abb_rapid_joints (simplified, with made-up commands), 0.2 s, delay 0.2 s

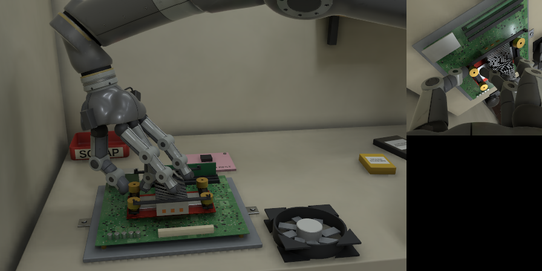R joints -39 73 -56 56 16 109 130, 677 189 62, -29 -5 -96, -95 -15 29, 24, tips 0 -25 175, 30 94 177, 0 22 178, -30 98 175. Torso joints 764. Base. Camera 202 707 398, 50 -80 -34, -85 -53 0
MoveAbsJ [-39.2,73.3,-55.6,56.2,16.2,108.7,130.4], v10, fine, tool0;
g_MoveTo 23.5;
Set_thumb [0.0,-25.1,174.6];
Set_index [30.3,94.2,176.6];
Set_middle [0.0,21.8,178.2];
Set_ring [-30.3,98.4,175.3];
Set_torso [763.7];
Set_base [0.0,0.0,0.0];

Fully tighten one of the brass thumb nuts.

MoveAbsJ [-39.2,73.4,-55.5,56.0,16.2,108.8,130.4], v10, fine, tool0;
g_MoveTo 16.6;
Set_thumb [0.0,-24.2,175.5];
Set_index [30.3,124.2,156.6];
Set_middle [0.0,17.3,178.1];
Set_ring [-30.3,124.4,157.3];
